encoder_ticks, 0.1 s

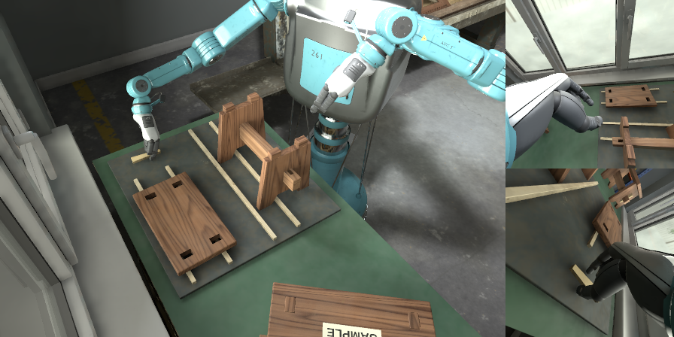R joints 52 33 -17 45 71 -68 -90, 614 -393 27, 23 -11 -97, 43 90 0, 18, tips 15 24 124, 15 70 125, 6 44 74. L joints 113 52 -74 108 86 -77 73, 522 159 427, -1 -45 -89, -100 -8 5, 16, tips 16 -25 124, 15 -68 125, 6 -43 74. Torso joints 284. Base. Camera 1205 466 986, -56 -40 -73, -59 81 0
2640,2423,1851,2557,2856,1277,1030,18,15,24,124,15,70,125,6,44,74,3332,2636,1205,3271,3029,1177,2879,16,16,-25,124,15,-68,125,6,-43,74,284,0,0,2048

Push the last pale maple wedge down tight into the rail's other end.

2643,2420,1852,2542,2859,1279,1017,13,15,29,124,15,65,125,6,43,74,3333,2634,1205,3269,3028,1177,2878,16,16,-25,124,15,-68,125,6,-43,74,284,0,0,2048
